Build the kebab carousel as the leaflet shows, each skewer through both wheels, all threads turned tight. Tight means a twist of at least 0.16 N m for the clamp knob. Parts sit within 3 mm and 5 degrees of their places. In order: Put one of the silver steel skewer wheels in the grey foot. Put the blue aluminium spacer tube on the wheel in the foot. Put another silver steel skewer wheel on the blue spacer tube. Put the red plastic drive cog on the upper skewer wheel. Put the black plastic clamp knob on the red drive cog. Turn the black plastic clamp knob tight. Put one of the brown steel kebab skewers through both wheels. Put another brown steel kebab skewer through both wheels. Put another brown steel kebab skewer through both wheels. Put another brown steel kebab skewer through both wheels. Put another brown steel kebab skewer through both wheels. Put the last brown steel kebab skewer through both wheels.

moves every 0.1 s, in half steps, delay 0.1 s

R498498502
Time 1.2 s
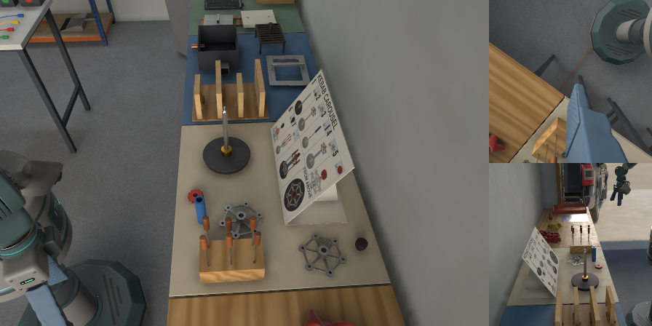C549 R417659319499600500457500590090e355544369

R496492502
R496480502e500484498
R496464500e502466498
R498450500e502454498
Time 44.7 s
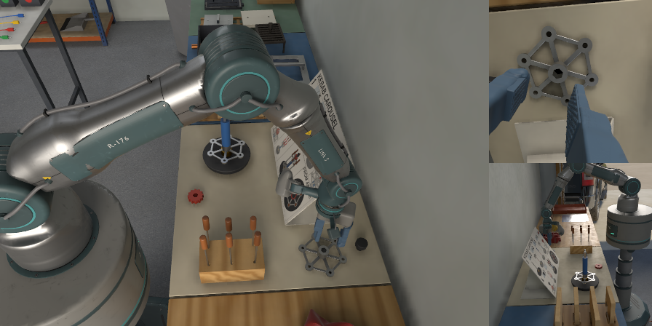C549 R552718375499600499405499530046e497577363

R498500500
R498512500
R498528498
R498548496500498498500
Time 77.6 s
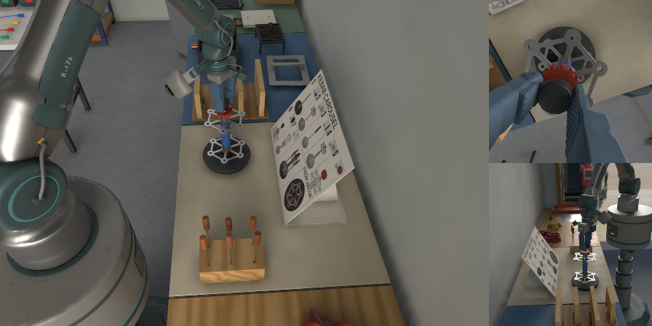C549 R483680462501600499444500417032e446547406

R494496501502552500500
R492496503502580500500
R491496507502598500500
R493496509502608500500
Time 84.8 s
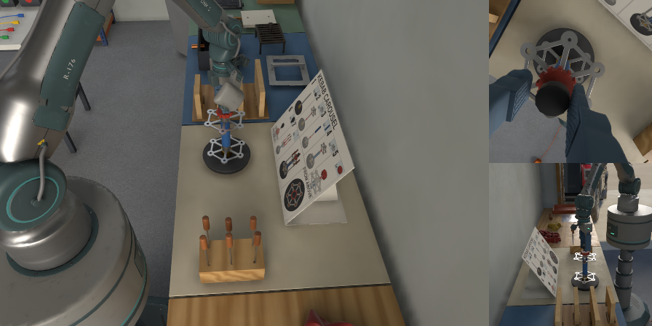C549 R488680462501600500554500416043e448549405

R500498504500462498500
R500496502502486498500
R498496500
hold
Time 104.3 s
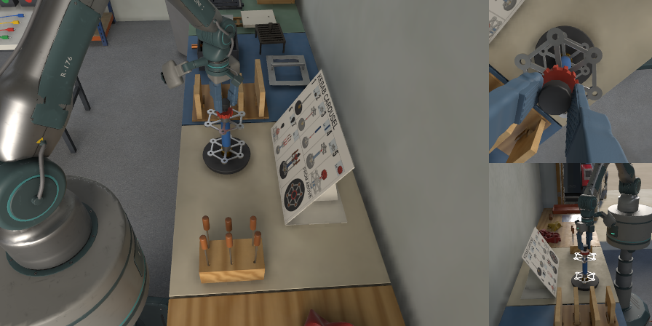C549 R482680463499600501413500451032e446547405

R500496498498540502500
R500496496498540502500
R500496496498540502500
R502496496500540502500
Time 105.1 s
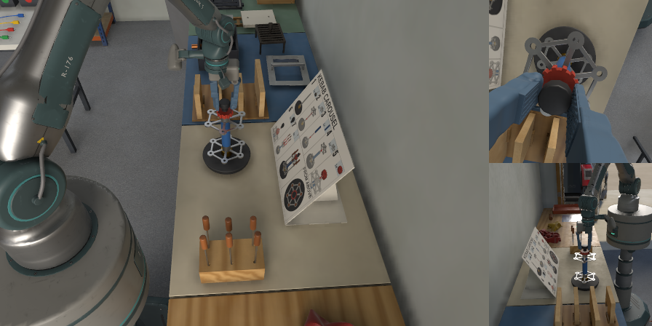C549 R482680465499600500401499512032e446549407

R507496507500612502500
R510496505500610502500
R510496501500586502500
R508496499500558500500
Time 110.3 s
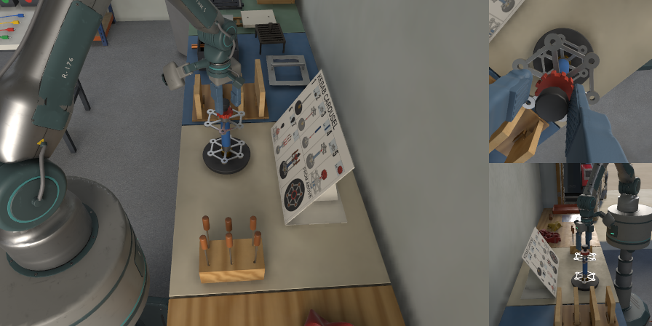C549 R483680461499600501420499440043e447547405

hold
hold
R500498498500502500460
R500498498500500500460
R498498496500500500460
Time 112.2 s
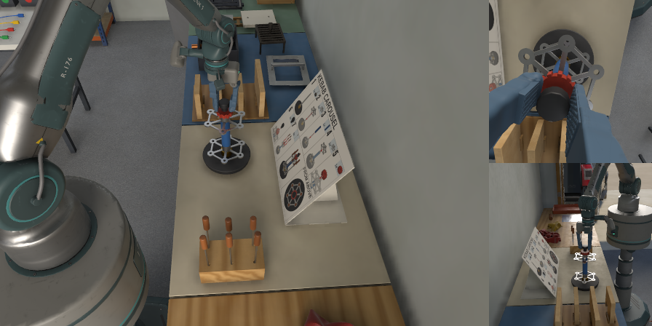C549 R481680465498600500406498534032e446549407

R517498510500608500500
R520500506498608498500
R520500502498608498500
R522500498498608498500
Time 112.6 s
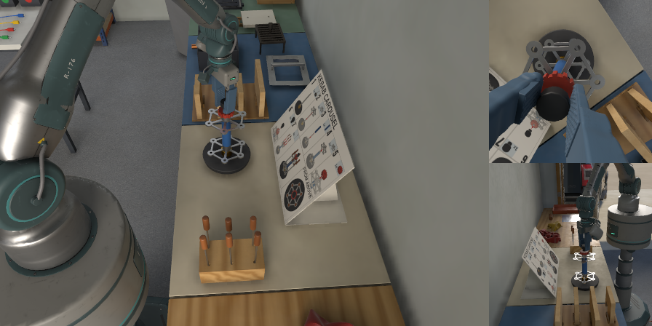C549 R484680468497600501457498590032e448551408

R523502494498606498500
R521502490496604498500
R519502488496588500500
R515502485496568500500
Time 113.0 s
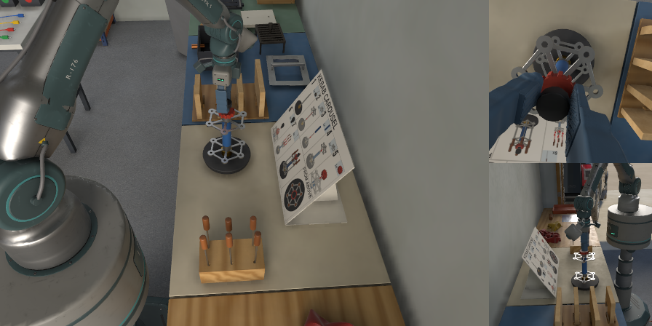C549 R487680468498600502531499595032e449551408

R511502485496548500500
R509504487496538500500
R507504487496532500500
R507504487496530500500
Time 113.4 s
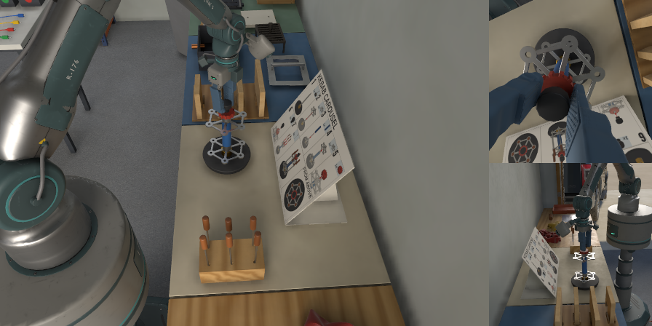C549 R488680468498600502563499578032e449551407

R507502489498518500500
hold
R505502490
hold
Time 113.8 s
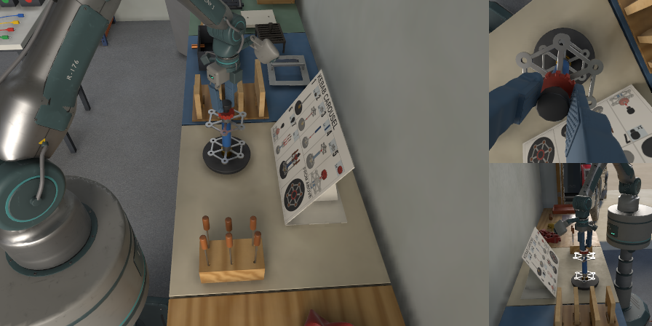C549 R489680467499600502571500570032e449551407

R503504490498500500500
R505502488496512500500
R507502487494524499500
R507500485494532497500
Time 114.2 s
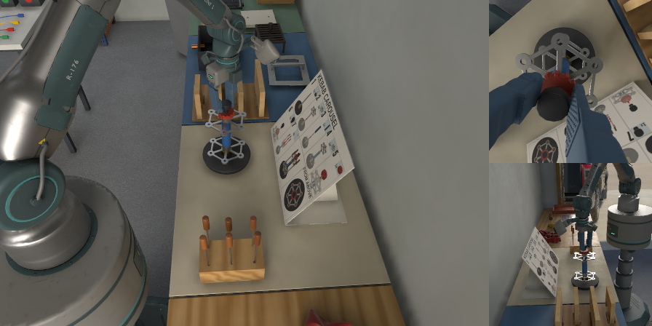C549 R489680467499600501578500563032e449551407

R505500484496534498500
R505498486498532498500
R505498488498532500500
R505498486498534498500
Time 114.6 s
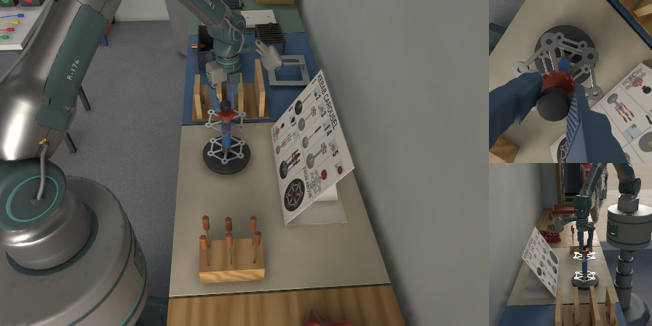C549 R490680466500600499591501542032e449551407

R503498486498532498500
R503498488498520498500
hold
hold
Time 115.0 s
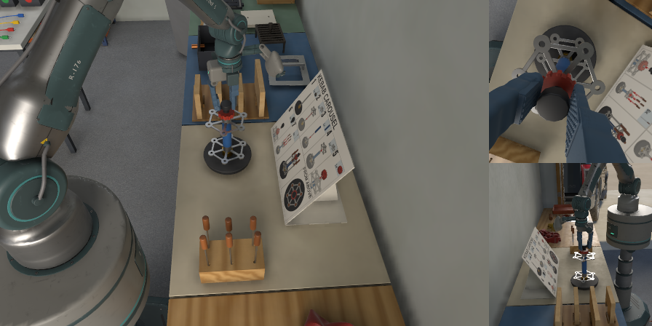C549 R490680465500600499597500526032e450551407

hold
R497498488500504500500
R499498486500516500500
R499498484500528500500
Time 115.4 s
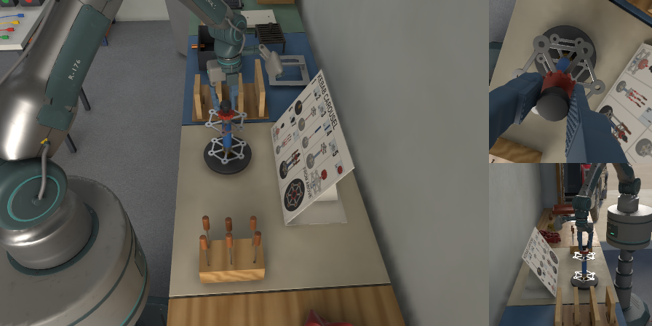C549 R490680465500600499598500521032e449551407

R499498486498532500500
R497498486498532500500
R497498486498532500500
R497498484498532500500
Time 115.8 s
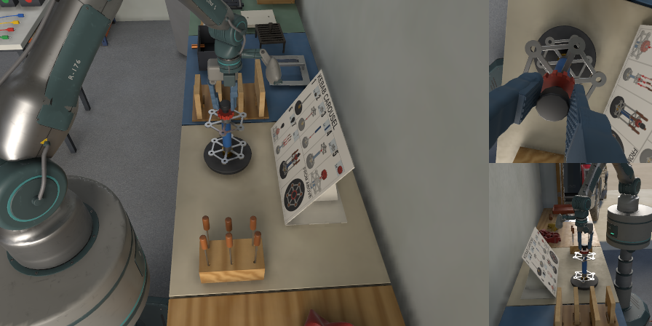C549 R490680464500600499600500496032e449551406

R497498484498532500500
R497498484498524500500
hold
R499498488498502500500
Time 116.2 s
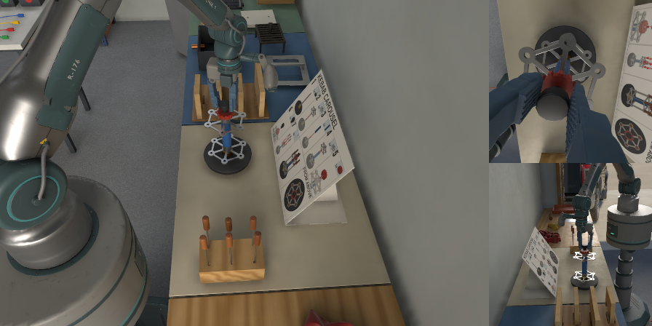C549 R490680464500600499598500479032e449550406

hold
hold
R499496486500498500511
R499496484502494502500
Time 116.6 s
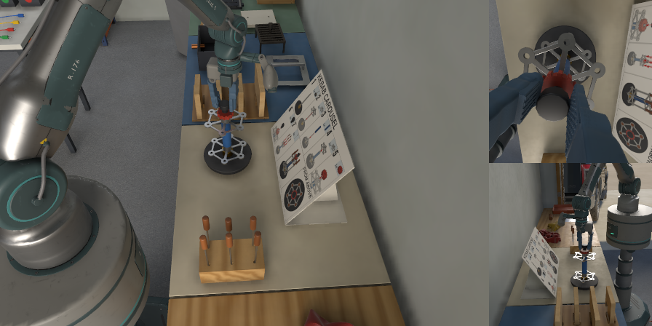C549 R490680463500600499598500478032e450550406

R501496488502474502500
R502498496500448500500
R500498504500420500500
R495498508500400500500
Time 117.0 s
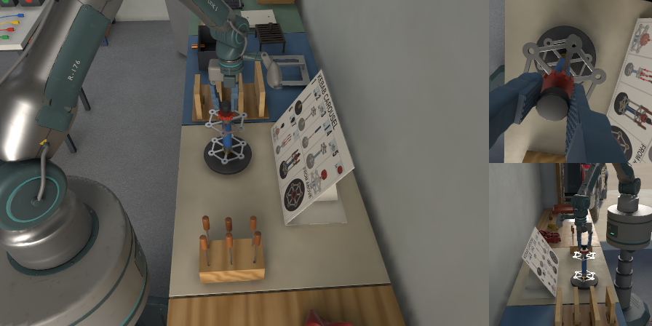C549 R491680464499600500600501510033e450551406

R491498507500392500500
R487496511502390498500
R481496512502390498500
R475496508500390500500
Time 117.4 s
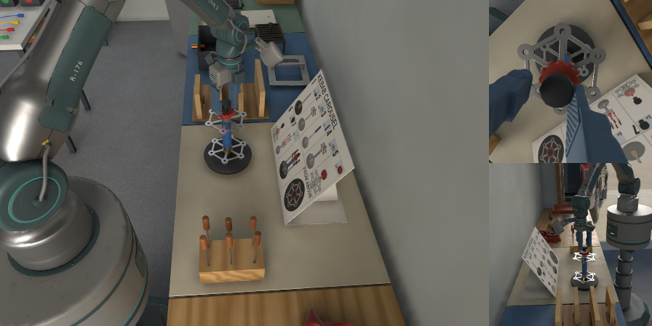C549 R490680467500600500565500576043e449551407

R474496502500390500500
R476498496500390500500
R477498492500392502500
R479498488500392502500
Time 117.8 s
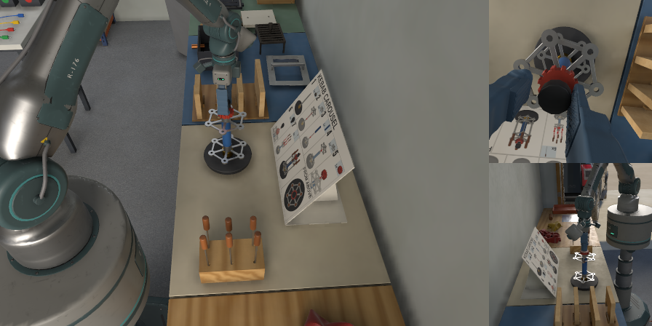C549 R486680469500600500492500600043e447551408

R479498484500392502500
R482496480500390500500
R486496479500390500500
R488496479500394500500
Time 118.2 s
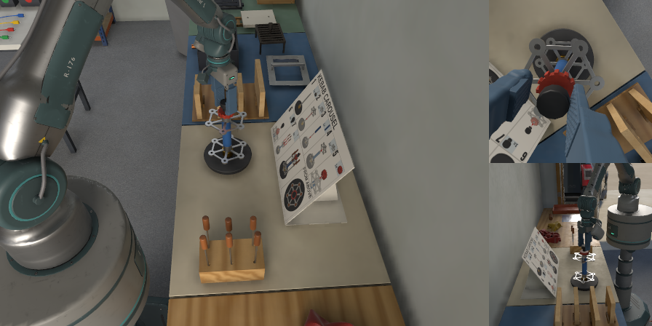C549 R482680466499600501424499565043e446549407

R496498482500412500500
R499498486500434500500
R501498492500462500500
hold
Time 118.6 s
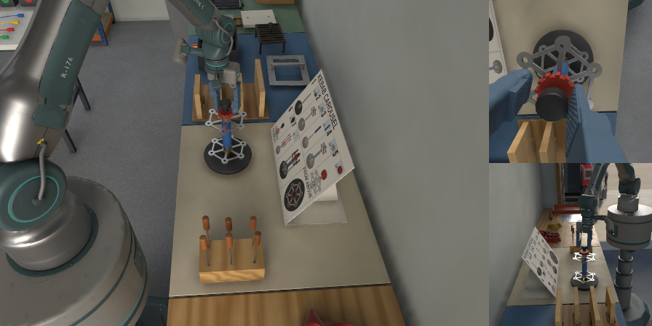C549 R482680464499600501402499521043e446548406

hold
hold
R500498498500502500460
R500498496500500500460
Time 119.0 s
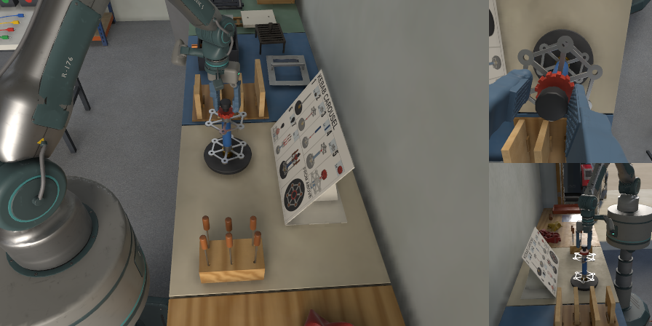C549 R482680464499600501402499521043e446548406

R498496496500500500460
R498496496500500500460
hold
hold
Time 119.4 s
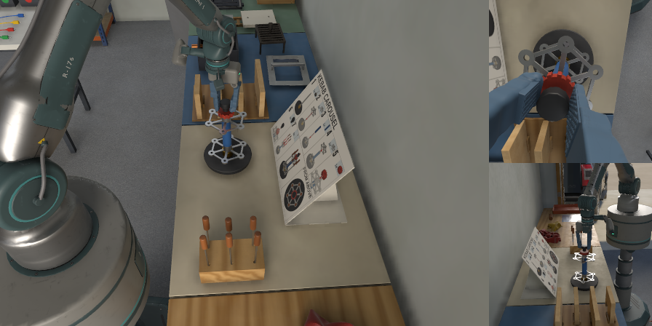C549 R482680464499600500402499521032e446548406

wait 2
R498496498500508500500
R498496500500520500500
R498496502500530500500
R500496502500534500500
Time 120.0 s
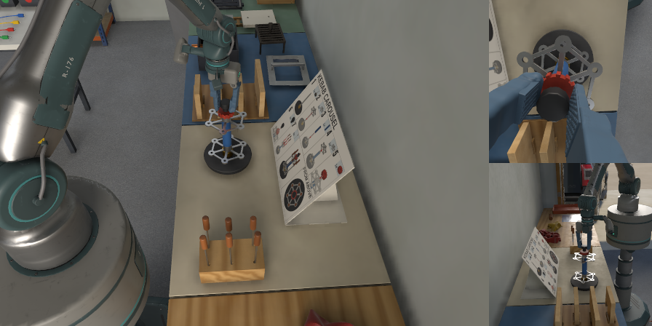C549 R482680464499600500405499533032e446548406

R500496502500534500500
R502496500500534500500
R502496500500534500500
R504496500500534500500
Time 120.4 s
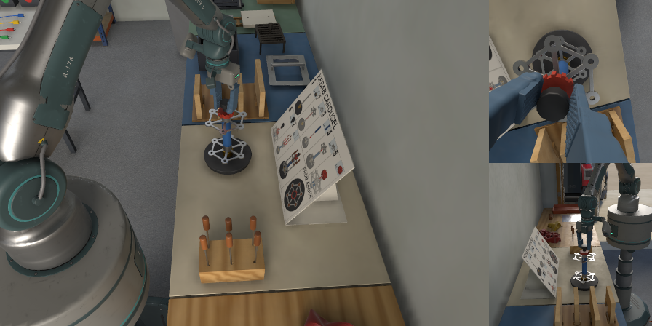C549 R482680465499600501416499555032e446549407

R504496498500526500500
hold
hold
hold
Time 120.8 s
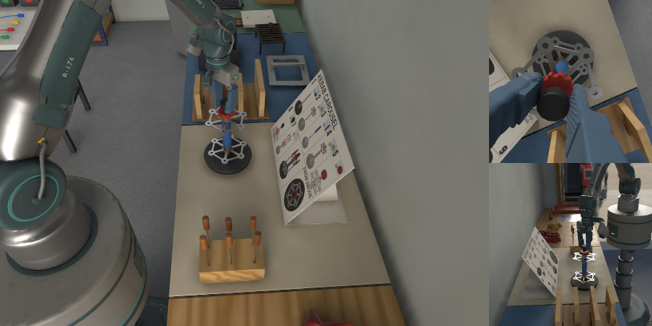C549 R482680466499600501423499564032e446549407

R505496494500508498500
R504496498500520500500
R506496499498530500500
R506496499500534500500
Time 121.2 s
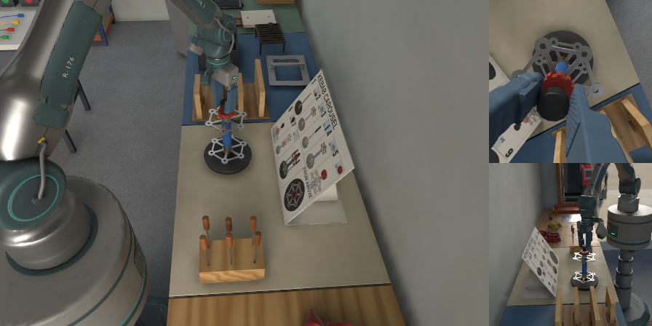C549 R482680466498600500432499573032e446549407

R508496499500536498500
R508496499500534498500
R506496499500526498500
hold
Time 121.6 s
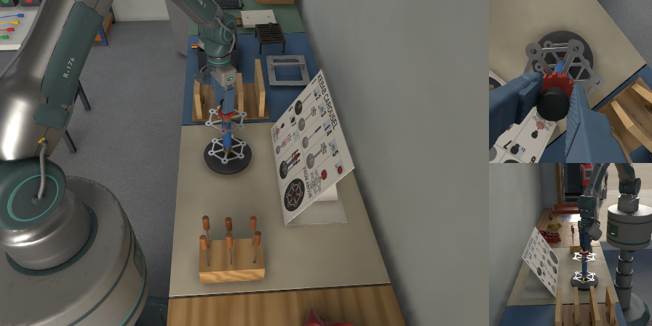C549 R483680467498600501450499587032e446550408

R505496494500504498500
hold
hold
R507496495500506500500
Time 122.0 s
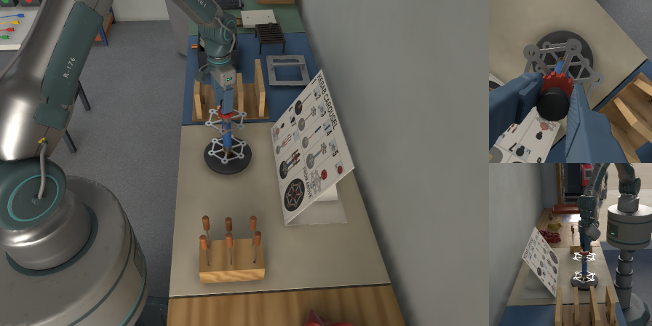C549 R483680467499600501452499588032e446550408

R508496497500518500500
R508496499498526500500
R508496499498530498500
R508496497500534498500
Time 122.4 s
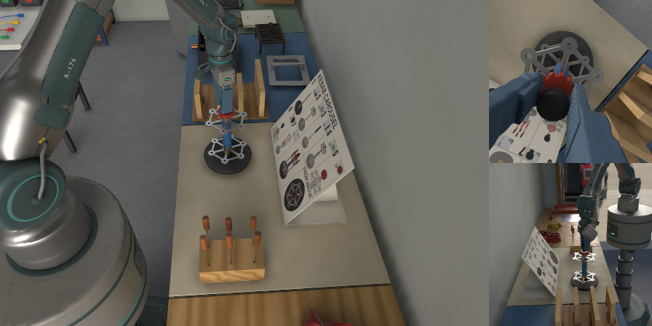C549 R483680468498600500467499595032e447551408

R510496497500534498500
R510496497498526498500
hold
hold
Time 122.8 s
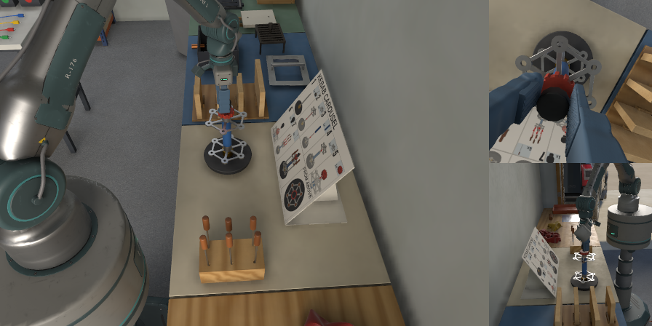C549 R484680468498600501485499599032e447551408

hold
R507496493500506498500
R507496495500514498500
R509496495498522500500
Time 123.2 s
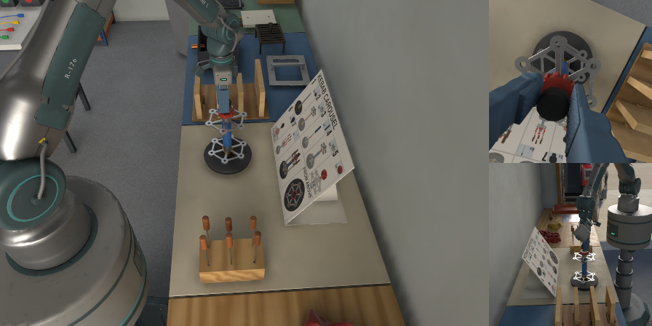C549 R484680469498600501490499600032e447551408

R509496495498526500500
R510496495500528500500
R509496493500528500500
R509496493500528500500
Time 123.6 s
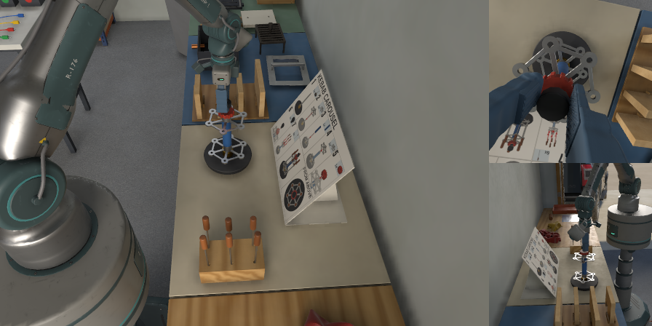C549 R485680469498600501510499599032e448551408

R509496493500528498500
R509498493498522498500
hold
R507496491
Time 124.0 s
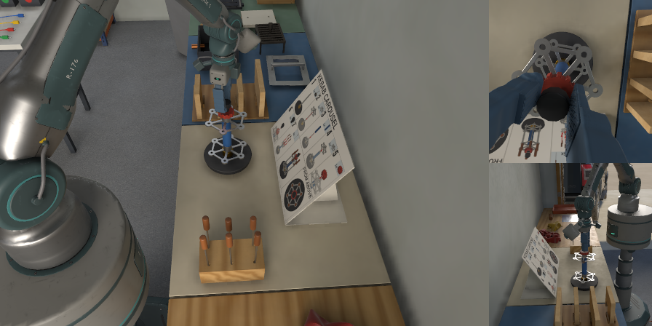C549 R486680469498600501526499597032e448551408

hold
hold
hold
R507498491498506500500
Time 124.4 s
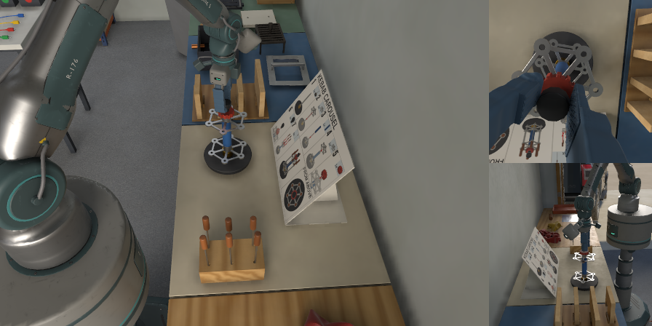C549 R486680469498600502526499597032e448551408

R507498491498516500500
R509498491500524500500
R509498491500528500500
R509498489498530500500
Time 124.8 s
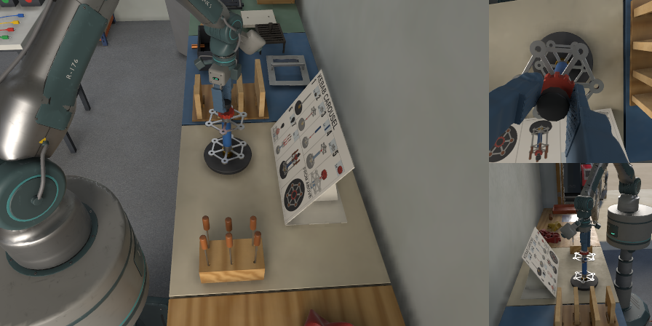C549 R487680469498600502541499591032e448551408

R509498489498530500500
R509498489498530500500
R507498489498532500500
R505498488498524500500
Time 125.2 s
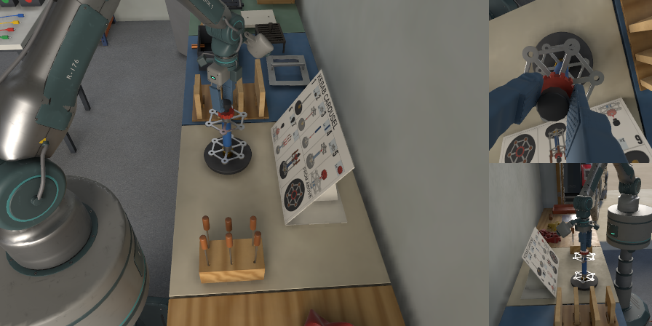C549 R488680469498600503561499579032e449551407

hold
R503498488498502500500
hold
hold
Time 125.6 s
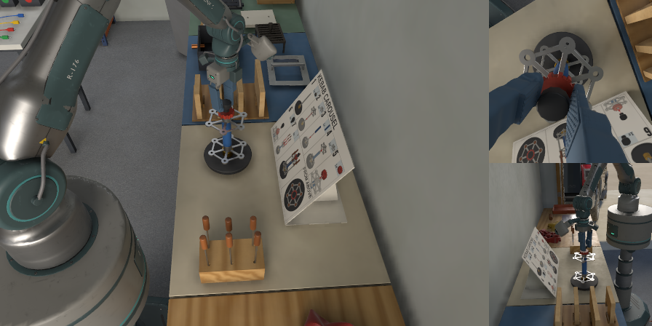C549 R488680468498600503565499576032e449551407

hold
R503498490498506500500
R503498488498518500500
R503498486498528502500
R503498486498532502500
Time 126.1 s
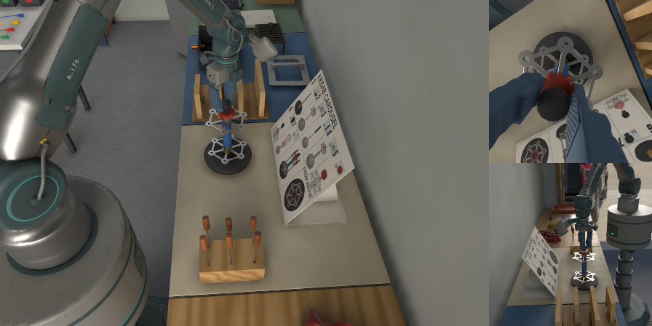C549 R488680468499600503572499570032e449551407

R503498486498532502500
R501500484498532502500
R501500484498532502500
R499500484498530502500
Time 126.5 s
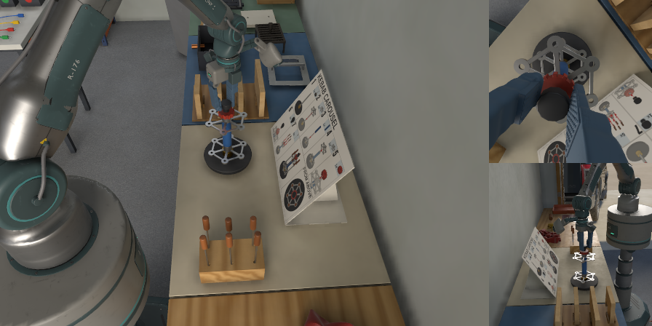C549 R489680468499600504586499551032e449551406

R499500484498524502500
hold
hold
hold
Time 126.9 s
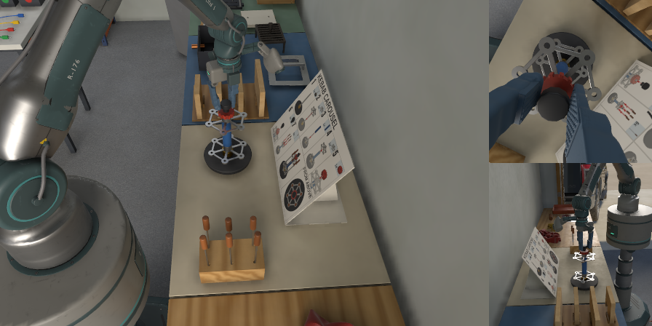C549 R490680467499600504593499538032e449550406

R497500488498506502500
R497500486498516502500
R497500484498522502500
R499500484498524504500
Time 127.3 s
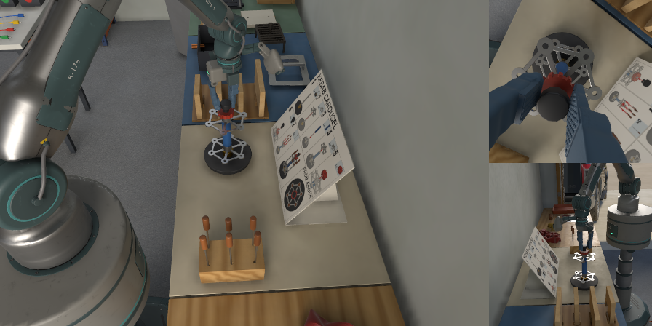C549 R490680467500600504595499531032e449550406

R499500484498526504500
R497500484498526504500
R496500482498526502500
R496500482498526504500
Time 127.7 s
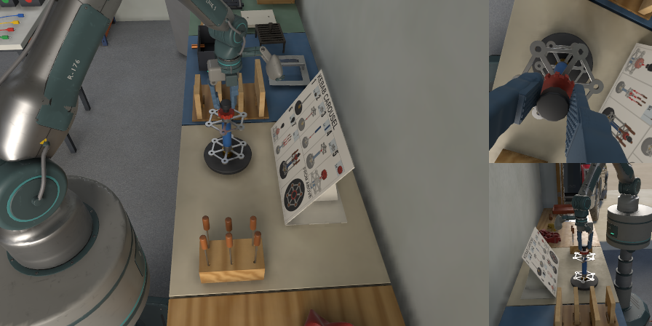C549 R490680466500600504599499512032e449550405

R497500484498520504500
R497500486498510504500
hold
hold
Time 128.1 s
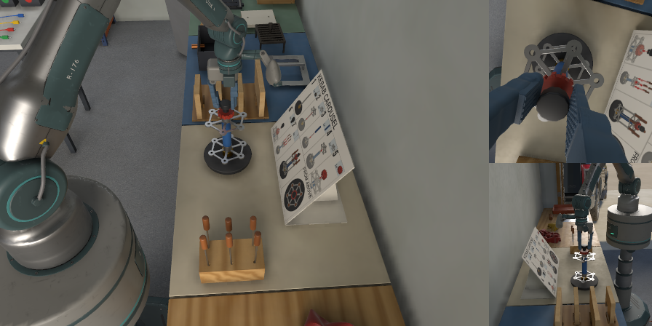C549 R491680466501600505600499499032e449549405

R494500479493498505511
R494500473489494507500
R496502480491472505500
R496500498498446504500
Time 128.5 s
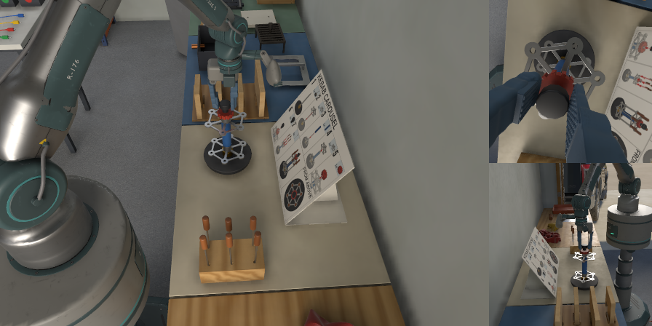C549 R491680463499600501600501502043e450550405

R491500509500414502500
R487500515502392500500
R481500514502380500500
R475500508502378502500
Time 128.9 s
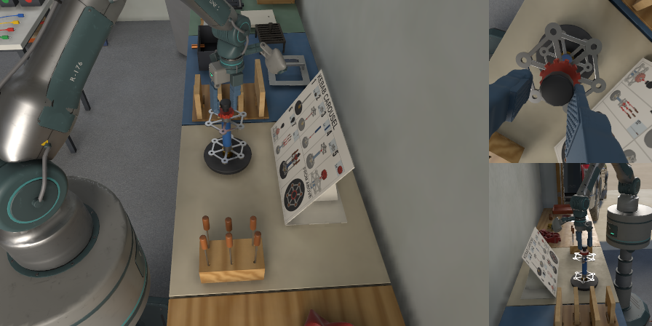C549 R491680466498600500579501561043e450552407

R472500501502378502500
R472500497502378502500
R473500492502380502500
R475500488502380502500
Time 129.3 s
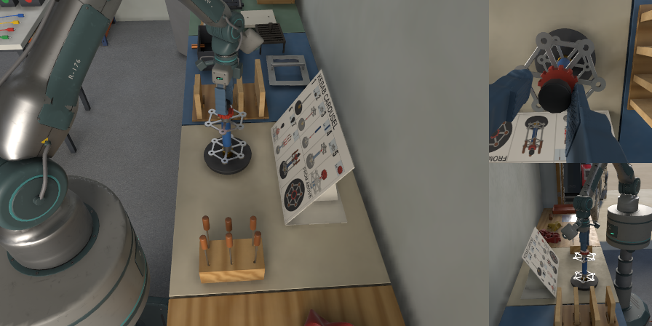C549 R486680469498600500505500600043e448551408

R478500482502380502500
R480498478502384500500
R488498479502402500500
R496498482500424500500
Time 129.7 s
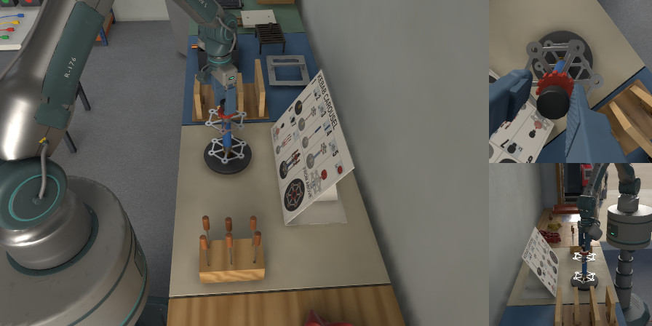C549 R482680466498600500430498571043e446549407

R499498488500456502500
hold
hold
hold
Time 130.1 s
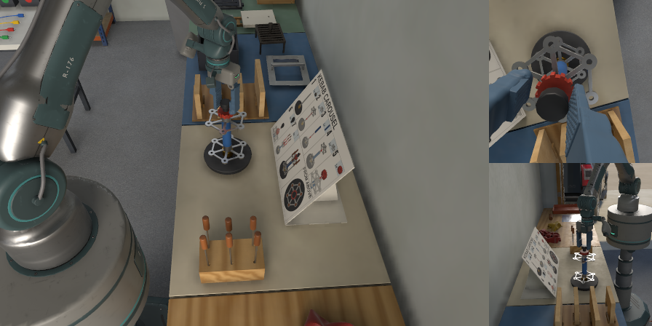C549 R482680465497600500413497550043e446549407

R501498494498500500460
R500498496498500500460
R500498496500500500460
R500500496500500498490
